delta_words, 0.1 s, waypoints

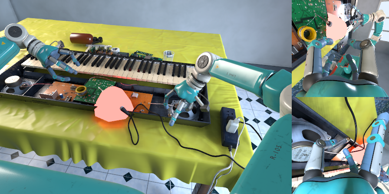R 104 491 492, -47 88 -3, -86 -45 23, 24, tips 0 -19 123, 93 0 112, 0 18 124, -96 0 108. L -268 388 581, 83 50 -26, 54 -61 57, 50, tips 0 32 123, 32 0 124, 0 -31 124, -32 0 123. Camera 559, 1 66 75, 100 -2 0

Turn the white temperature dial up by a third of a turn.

R left 7 down 13 tipaway 0 open 1t500500500i503500497m500500500r500500500 L right 0 tipaway 1 open 1t500500500i500500500m500500500r500500500
